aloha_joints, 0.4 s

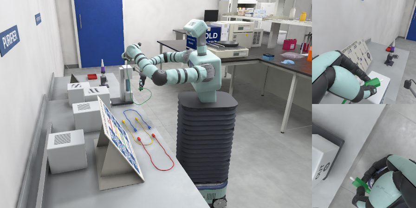R joints 57 69 -54 112 -104 71 -59, 467 -146 936, 8 92 -38, 3 -38 -92, 2, tips 15 29 90, 16 50 92, 5 38 53. L joints 87 44 -47 89 -103 62 -143, 545 -45 1187, -26 -71 -65, -92 39 -6, 2, tips 14 -28 104, 13 -49 106, 5 -38 53. Torso joints 243. Base. Camera 457 1677 1582, -6 -92 -39, -100 6 1
[1.518, 0.763, -0.816, 1.547, -1.805, 1.077, -2.489, 0.03, 0.014, -0.028, 0.104, 0.013, -0.049, 0.106, 0.005, -0.038, 0.053, 0.988, 1.205, -0.939, 1.947, -1.819, 1.238, -1.029, 0.03, 0.015, 0.029, 0.090, 0.016, 0.050, 0.092, 0.005, 0.038, 0.053, 0.243, 0.000, 0.000, 0.000]

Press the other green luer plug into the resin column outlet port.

[1.658, 0.631, -0.970, 1.396, -1.911, 1.133, -2.463, 0.00, 0.015, -0.043, 0.099, 0.016, -0.033, 0.099, 0.005, -0.038, 0.053, 0.996, 1.046, -0.997, 1.776, -1.807, 1.203, -1.221, 0.00, 0.016, 0.037, 0.086, 0.017, 0.042, 0.088, 0.005, 0.038, 0.053, 0.243, 0.000, 0.000, 0.000]
